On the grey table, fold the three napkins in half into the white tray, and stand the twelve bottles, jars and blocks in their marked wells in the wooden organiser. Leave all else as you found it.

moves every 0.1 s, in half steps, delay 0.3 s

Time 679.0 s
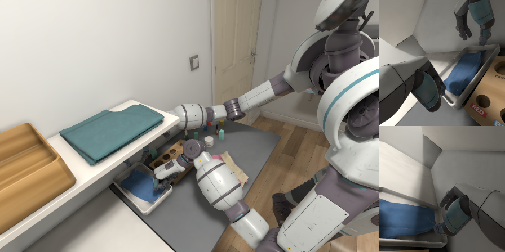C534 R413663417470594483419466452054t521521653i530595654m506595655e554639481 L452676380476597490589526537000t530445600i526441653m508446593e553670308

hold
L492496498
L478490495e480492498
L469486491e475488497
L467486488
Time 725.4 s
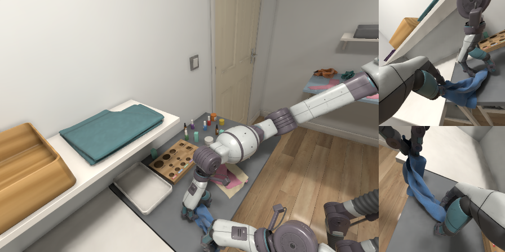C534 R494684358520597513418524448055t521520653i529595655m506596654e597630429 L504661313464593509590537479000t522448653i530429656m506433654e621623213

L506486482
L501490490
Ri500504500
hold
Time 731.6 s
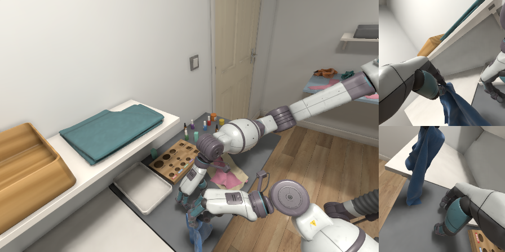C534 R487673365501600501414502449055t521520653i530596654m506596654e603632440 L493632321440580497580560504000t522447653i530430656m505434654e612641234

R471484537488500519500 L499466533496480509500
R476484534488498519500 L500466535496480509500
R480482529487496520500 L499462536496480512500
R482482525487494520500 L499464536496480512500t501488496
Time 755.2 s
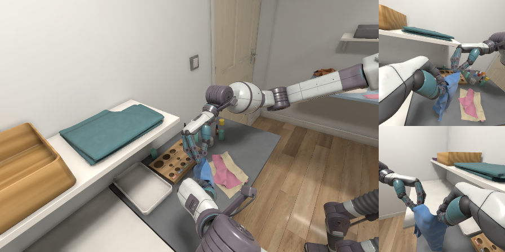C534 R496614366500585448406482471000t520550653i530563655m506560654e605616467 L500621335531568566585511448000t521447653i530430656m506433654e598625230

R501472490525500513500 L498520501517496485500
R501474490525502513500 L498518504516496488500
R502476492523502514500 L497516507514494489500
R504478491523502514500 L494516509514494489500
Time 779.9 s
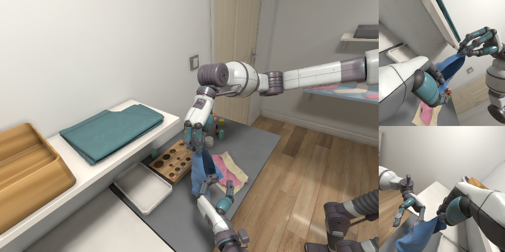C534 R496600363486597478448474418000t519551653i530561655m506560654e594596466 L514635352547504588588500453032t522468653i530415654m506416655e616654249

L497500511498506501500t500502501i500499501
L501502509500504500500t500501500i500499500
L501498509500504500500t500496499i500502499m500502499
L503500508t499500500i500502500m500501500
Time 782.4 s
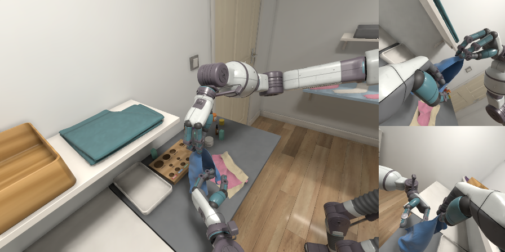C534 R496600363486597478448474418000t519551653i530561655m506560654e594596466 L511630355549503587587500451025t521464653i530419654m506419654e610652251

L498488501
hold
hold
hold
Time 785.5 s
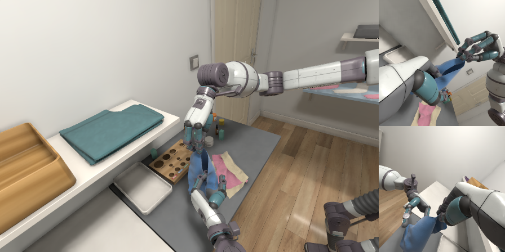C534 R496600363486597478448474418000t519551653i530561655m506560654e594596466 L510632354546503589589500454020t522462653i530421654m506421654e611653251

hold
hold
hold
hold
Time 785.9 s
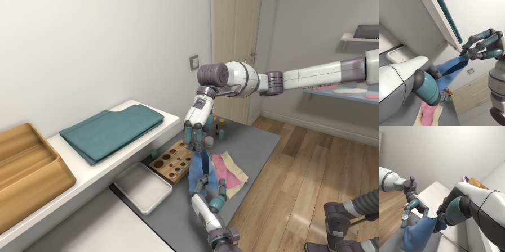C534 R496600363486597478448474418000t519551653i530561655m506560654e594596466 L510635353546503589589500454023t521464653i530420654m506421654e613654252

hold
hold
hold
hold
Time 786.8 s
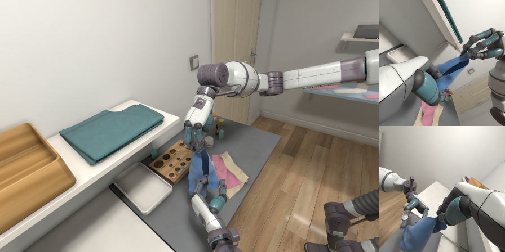C534 R496600363486597478448474418000t519551653i530561655m506560654e594596466 L510635353546503589589500454023t521464653i530420654m506420654e612654252

L494500501i500504500m500504500
Lt500496500i500504500m500504500
L500500500t500498500i500501500m500501500
Lt501492498i500505499m500502499
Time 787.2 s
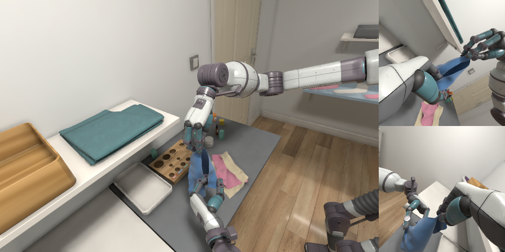C534 R496600363486597478448474418000t519551653i530561655m506560654e594596466 L508635354546503589589500454012t522458653i530425654m506426654e611654253

Lt501486495i500509497m500505498
Lt501486495i500509497
hold
hold
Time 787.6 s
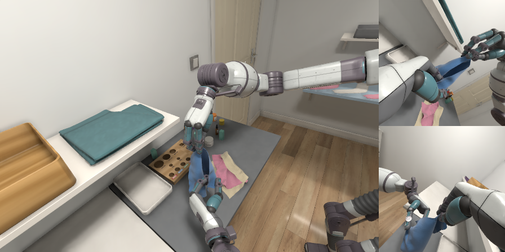C534 R496600363486597478448474418000t519551653i530561655m506560654e594596466 L508635354546503589589500454005t522454653i530429654m506429654e611654253

Lt501491497i500507498m500501500
hold
Lt501491497m500501500
Lt501490497i499508497m500501500
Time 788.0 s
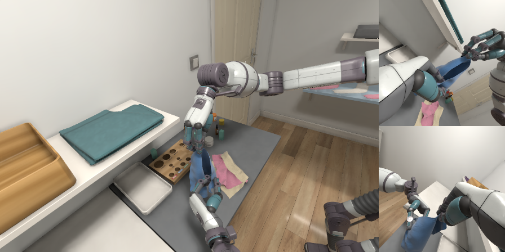C534 R496600363486597478448474418000t519551653i530561655m506560654e594596466 L508635354546503589589500454000t522449651i530431653m506433652e611654253

hold
Lm500502500
hold
Li500509497m500502499
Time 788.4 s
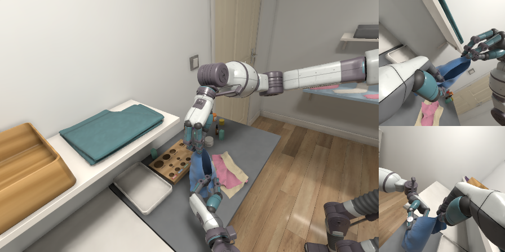C534 R496600363486597478448474418000t519551653i530561655m506560654e594596466 L508635354546503589589500454000t522448651i530431654m506434653e611654253

Lt501490497
R497502502498500501500 L499498498497498502500
R493506504498502501500 L498494497491498505500
R490508506497506502500 L497490495486496511500t501490496i499510496e491478470
R488510507496508505500 L494488494483496515500m500502499
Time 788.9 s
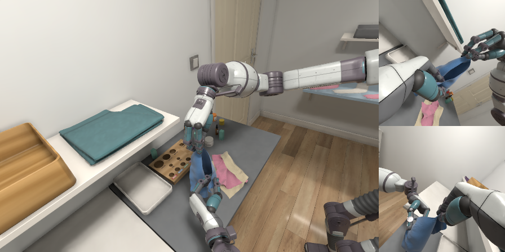C534 R496600363486597478448474418000t519551653i530561655m506560654e594596466 L508635354546503589589500454000t522448651i530431654m506435653e611654253

R487512510494508506500 L495488491482496516500
R486512508493508504500 L496488493479496515500
R485512509493510504500 L496486493477496516500
R485512509494510506500 L496488493477496519500
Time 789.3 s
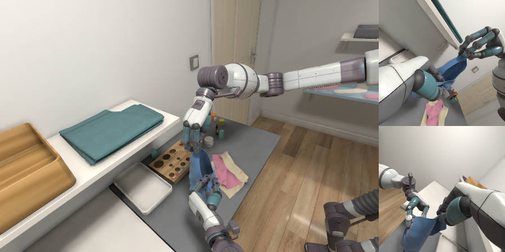C534 R494602364483596476446471421000t519551653i530561655m506560654e596599467 L507634353543517589590503456000t522448651i530431654m506435652e609649247

R485512509494510506500 L496490493477494519500
R486514508495510503500 L496492493478494518500
R486514508494508506500 L496492493480492517500
R486514508494508506500 L497494495482488516500
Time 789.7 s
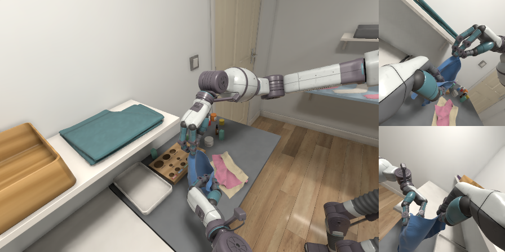C534 R490605366478594473441465427000t520550653i530562655m506560654e598603468 L506632351537536586590507458000t522448651i530431654m506435652e607642240

R485514507493508507500 L499496494483484515500
R486514504494506509500 L500496496483482515500
R486516504494506509500 L500496496483482515500
R486514504493508507500e511516503 L500496496483482515500
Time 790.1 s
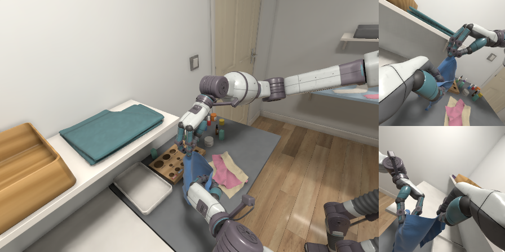C534 R487607368473592471438460432000t520550653i530562655m506560654e600607468 L504632350525552581592512463000t521448651i530431654m506435652e607637233

R485518502494508506500 L498498497483482515500
R484516501495506508500 L499496498484482517500
R484516501494506509500 L499496498484482517500
R484514501493508507500 L499498498483482515500
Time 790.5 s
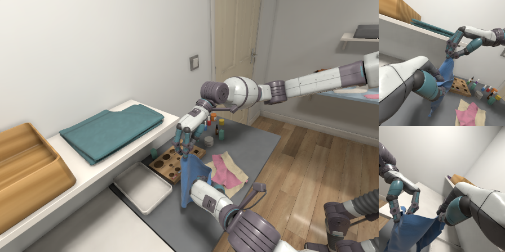C534 R484610368467589468437454438000t520550653i530562655m506560654e603610468 L503631349508564577595519474000t521447651i530431654m506435652e609634229

R484514501493508507500 L499498498483482515500
R484512501494506509500 L499498498482482516500
R487514501494506509500 L499498498482482516500
R486514500493508507500 L497498499483482515500
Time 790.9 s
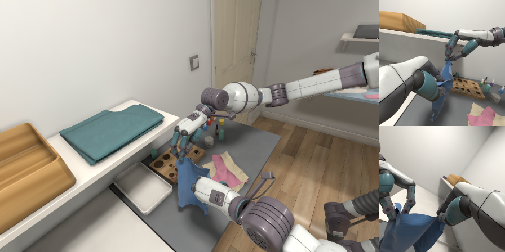C534 R480614368461585466437448443000t520550653i530561655m506559654e604615467 L502631348491572569595527484000t521447651i530431654m506435652e611637230

R486514500494506506500 L497500499483482515500
R486514500495506508500 L496500498484480512500
R487512501494506509500 L494500499484478512500
R488514500495504508500 L496500500484478512500
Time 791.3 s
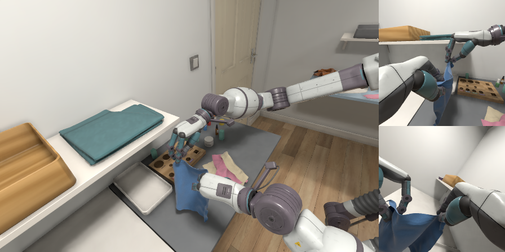C534 R477616368455581463437442449000t520550653i530561655m506559654e606620464 L501631347474578557593536493000t521447651i530431654m506435652e613643236

R488512500495504508500 L497500502486478511500
R487510498495504508500 L496500500486478511500
R489512497495504508500 L496502500484478512500
R489510497494504509500 L494500501483478511500e494524544
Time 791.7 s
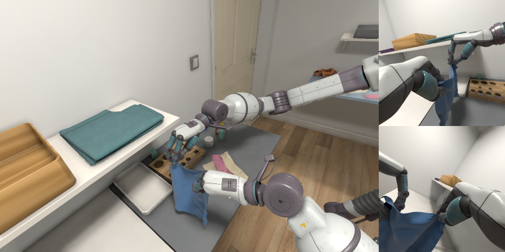C534 R474619368450578462439437452000t520550653i530561655m506559654e607624462 L500631345459581543590544503000t521447651i530431654m506435652e614650244

R488512500494504509500 L493502500485478509500
R488512500495504508500 L493502500486478511500
R489512497495504508500 L494504501484478512500
R488510496495504508500 L492502503483476511500
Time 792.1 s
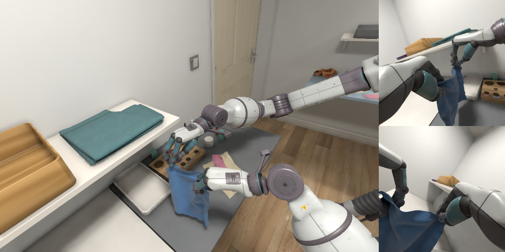C534 R471621368444573461441432457000t520550653i530561655m506559654e609628460 L498631345447581527585551512000t522447651i530431654m506435652e613655254

R486508500495504508500 L491502501483476511500e490516544
R486508500494504506500 L489502502486478511500
R486510500494504506500 L488502500486478511500
R485510498495504508500 L488502500486478511500
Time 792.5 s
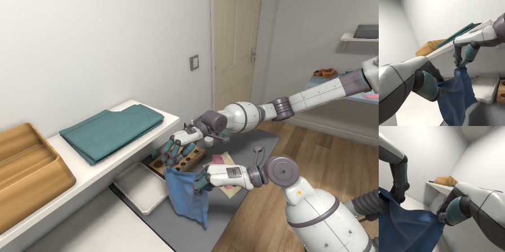C534 R468623367440569460444427461000t520550653i530561655m506559654e610631457 L496631344438578509578560519000t522447651i530431654m506435652e612660263

R483508499494504509500 L488502500486476511500
R482508497495504508500 L486502500486476508500
R480506498495504508500 L484502501486476508500e480502543
R478506499495506508500 L481502500487476510500
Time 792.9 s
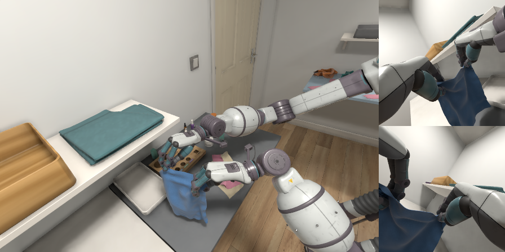C534 R465625367435564459446423465000t520550653i530561655m506559654e610633454 L494631343432573490569568525000t522447651i530431654m506435652e611662272

R478506499497504507500 L481502500487476510500
R480506498497504507500 L482502502488480507500
R484502501497504507500 L487500501491484505500
R489506497 L490502499493488504500
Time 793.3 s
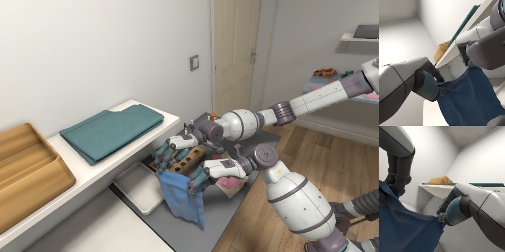C534 R460626367431559459449419470000t520550653i530561655m506559654e609634451 L490631342431566472559575530000t522447651i530431654m506435652e607663281

hold
L498500501498498501500
hold
R500500500 L500500500
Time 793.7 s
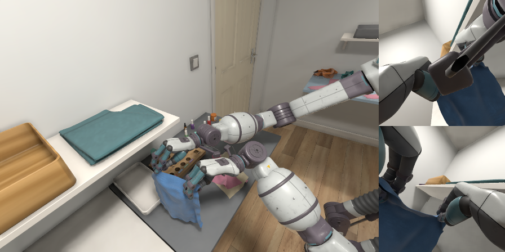C534 R457626367428556459451417472000t520550653i530561655m506559654e607633449 L487631341432562460553579531000t522447651i530431654m506435652e605663286

hold
hold
hold
R500500500498500501500
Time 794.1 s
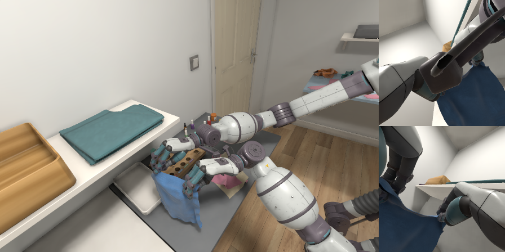C534 R457626367428556459451417472000t520550653i530561655m506559654e607633449 L487631341432561460553579531000t522447651i530431654m506435652e605663286

hold
hold
hold
hold
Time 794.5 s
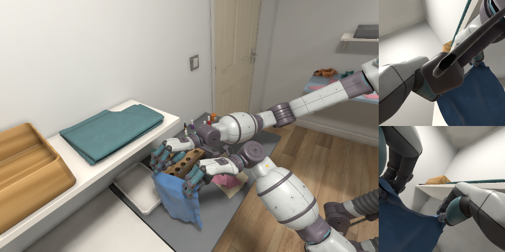C534 R457626367428556459452417472000t520550653i530561655m506559654e607633449 L487631341432561460553579531000t522447651i530431654m506435652e605663286

R500504500 L498504501
R499508503 L497508502
R496514505498500501500 L496514505499500503500
R494518506498502504500 L496516505
R496516505 L496516505
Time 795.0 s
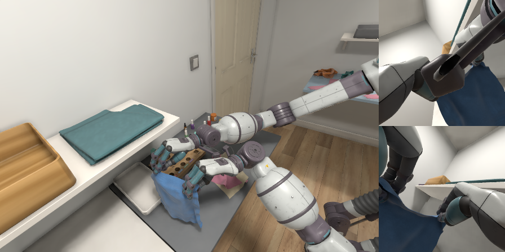C534 R457627367428556459452417472000t520550653i530561655m506559654e607633449 L487632341432562460553579531000t522447651i530431654m506435652e605663286

R499512503 L497510502
R499502503 L498504501
hold
hold
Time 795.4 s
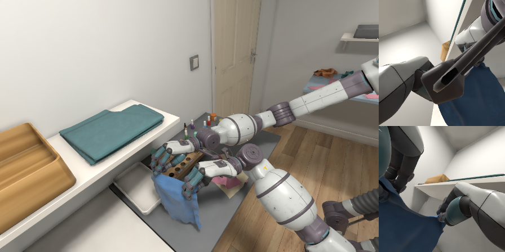C534 R456630368427554459453416473000t520550653i530561655m506559654e607633450 L486635342431560460552580531000t522447651i530431654m506435652e605663287

hold
hold
B506500500
B516500500
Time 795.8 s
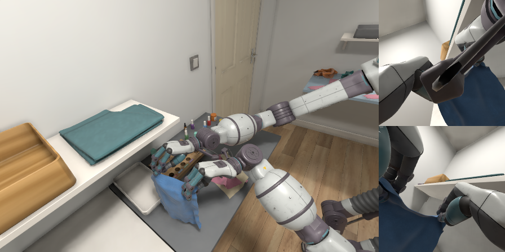C534 R456630368427554459453416473000t520550653i530561655m506559654e607632450 L486635342431561460552580531000t522447651i530431654m506435652e606663287

B529500500
B541500500
B552500500
B559500500
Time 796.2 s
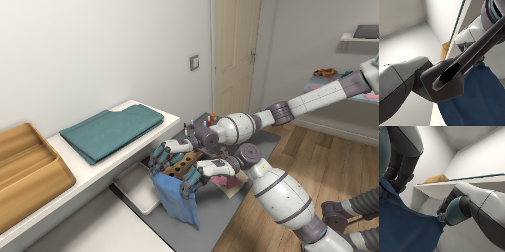C534 R451629369426554459453416473000t520550653i530561655m506559654e602633452 L482634344431560460552580531000t522447651i530431654m506435652e600663289

B564500499
B566500499
B566500500
B563500500
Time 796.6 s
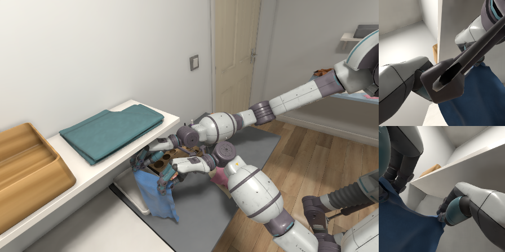C534 R427630376427554459453416473000t520550653i530561655m506559654e579633459 L457635351431561460552580531000t522447651i530431654m506435652e577663295

B558500500
B550500500
B540500500
B528500500
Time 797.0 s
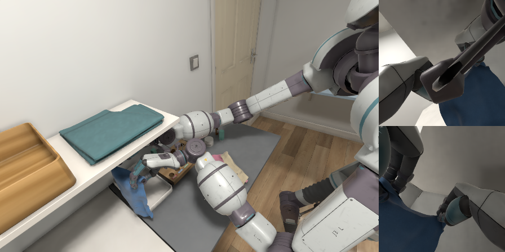C534 R401631384427554459453416473000t520550653i530561655m506559654e553632466 L431635359432561460552579531000t522447651i530431654m506435652e551663303

B516500500
hold
hold
hold
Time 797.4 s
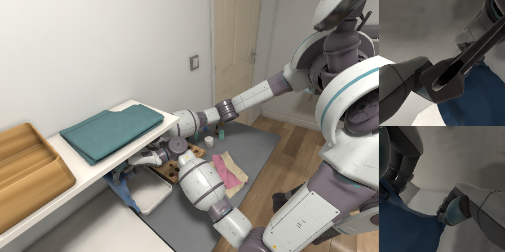C534 R388631388427554459452416473000t520550653i530561655m506559654e540632470 L418636363432561460552579531000t522447651i530431654m506435652e538663307

hold
hold
hold
hold
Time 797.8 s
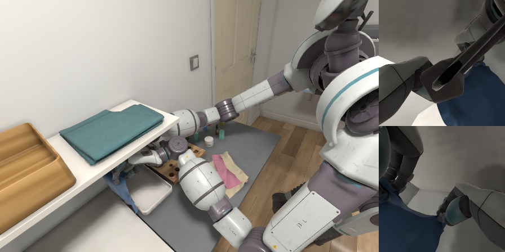C534 R389630387427554459453416473000t520550653i530561655m506559654e540633470 L420635362431560460552580531000t522447651i530431654m506435652e538663307

hold
hold
hold
hold
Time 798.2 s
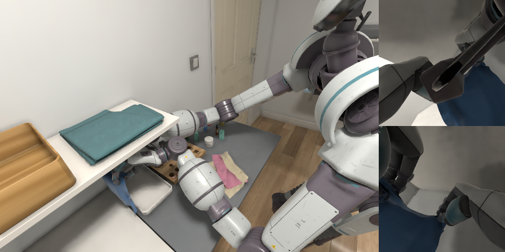C534 R389630388427554459453416473000t520550653i530561655m506559654e540632470 L419635362431561460552580531000t522447651i530431654m506435652e538663307

hold
hold
R498498497 L498500497
R493498493499500503500 L493500493498500501500
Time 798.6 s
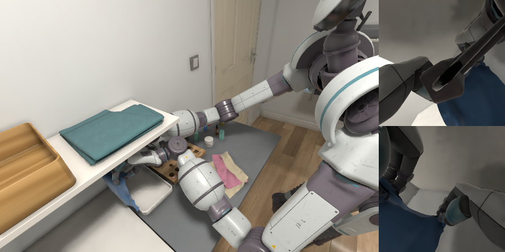C534 R389630388427554459453416473000t520550653i530561655m506559654e540633470 L419635362431561460552580531000t522447651i530431654m506435652e538663307

R490498487498500504500 L490498487498500504500
R488500484498500504500 L488498484498500504500
R487498482496500505500 L487498482498500504500
R486496481496500505500 L485498483498500504500
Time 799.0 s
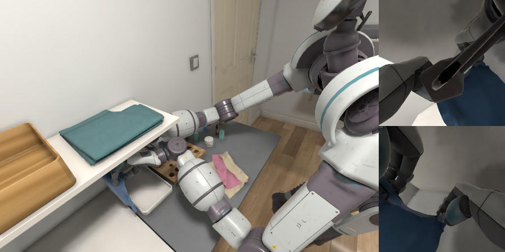C534 R387630386426553459454415474000t520550653i530561654m506559654e539632469 L418635361431559459551580530000t522447651i530431654m506435652e538663306

R486498481498500504500 L486498485499500506500
R487500482499500506500 L488500484497500507500
R486498485497500507500 L487500482
R485498483496500505500 L487500482498500504500
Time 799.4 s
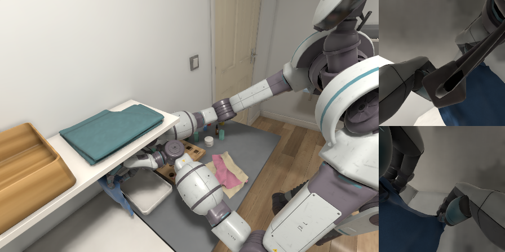C534 R385629382424550457457413476000t520550653i530561654m506559654e536629466 L415634357429557458549582529000t522447651i530431654m506435652e537662303

R489498486 L490498487498500504500
R494500490499500503500 L493500493
hold
R498498501
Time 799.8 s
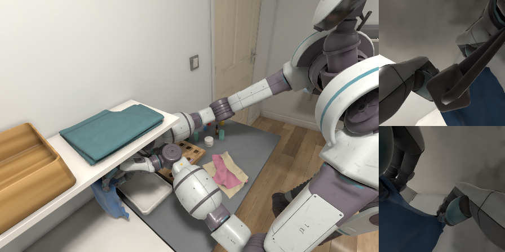C534 R382629379423546456460411478000t520550653i530561654m506559654e533626463 L412634354427553457546585527000t522447651i530431654m506435652e537661300

hold
hold
hold
hold
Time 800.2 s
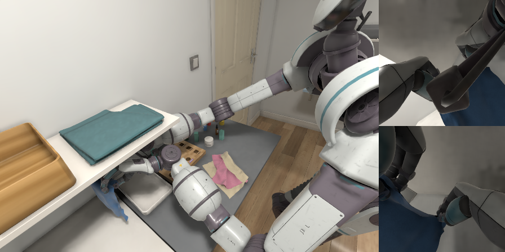C534 R381629379422545456460411478000t520550653i530561654m506559654e532626463 L412634354427553457546585527000t522447651i530431654m506435652e537661300

hold
hold
hold
hold
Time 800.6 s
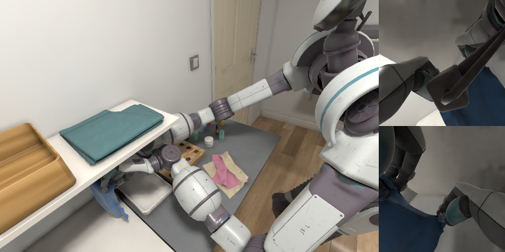C534 R381629378422546456460411478000t520550653i530561654m506559654e532626463 L412634353427553457546585527000t522447651i530431654m506435652e537661300

hold
hold
hold
R503500505501500497500 L505500504
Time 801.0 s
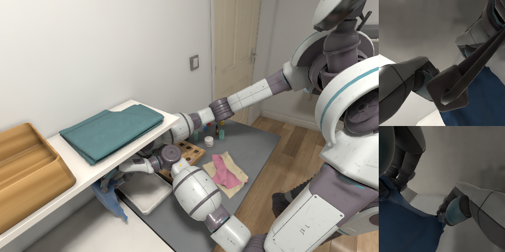C534 R381629378422546456460411478000t520550653i530561654m506559654e532626463 L412634354427553457546585527000t522447651i530431654m506435652e537661300

R508502509501500494500 L508502509501500497500e498500501
R512504516505502492500 L512504516502502496500
R514506519506502491500 L516504518504502495500
R515506521505500490500 L517508520503500493500
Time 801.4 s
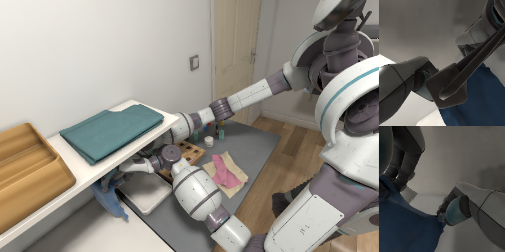C534 R382629379423547457459412477000t520550653i530561654m506559654e533627464 L412634354427554457546584527000t522447651i530431654m506435652e537661300

R516504523505500490500 L518506522503500493500
R517508524505500490500 L518508522503502493500
R518508522505500490500 L518510522503502493500
R518506522505502490500 L518508522504500495500
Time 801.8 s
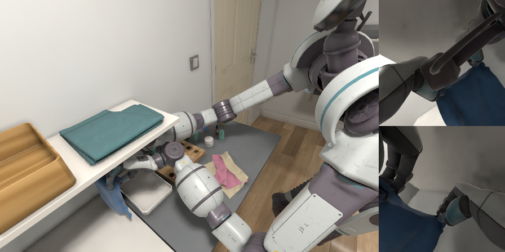C534 R385630384426554460452416474000t520550653i530561655m506559654e537632465 L416635359429558459550582529000t522447651i530431654m506435652e538663303

R516508523505502490500 L519508523506500494500
R516510523505500490500 L518510522505500492500e503504517
R515508524505500492500 L516510523505500492500
R516510523505500492500 L516512523502500492500
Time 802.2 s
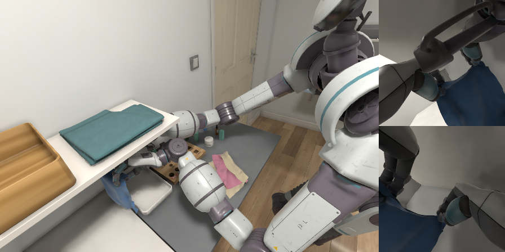C534 R389633389431561462446421471000t520550653i530562655m506559654e542636466 L420638363432562461554579531000t522447651i530431654m506435652e540665307

R517512520505500492500 L518512522502500492500
R516508523505500492500 L517508520505500492500
R516512523504500491500 L517510520505500492500
R516512523504500491500 L516512523505500492500
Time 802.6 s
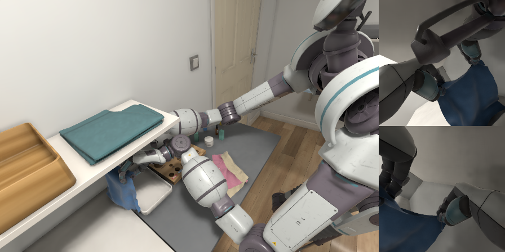C534 R393635394434567465442425468000t520550653i530562655m506559654e544637470 L424640368435566463558575532000t522447651i530431654m506435652e541665311

R517512520505500492500 L516512523505500492500
R516514523505500492500 L516512523505500492500
R515512521503500493500 L517512520505500492500e503504517
R514512519503500493500 L516512518503500493500e502502515
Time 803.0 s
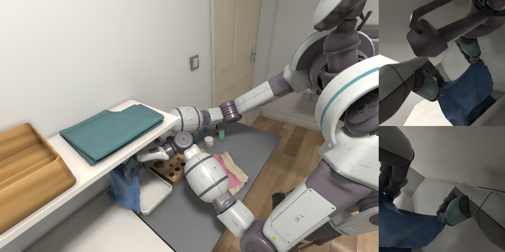C534 R396637399438571467437430466000t520550653i530562655m506559654e547637474 L427643373439571466562570535000t522447651i530431654m506435652e543667316

R513512518503500493500 L513512518503500493500e503502517
R510508513503498493500 L509510515
R508506509 L508508509502500496500
R503502505502500499500
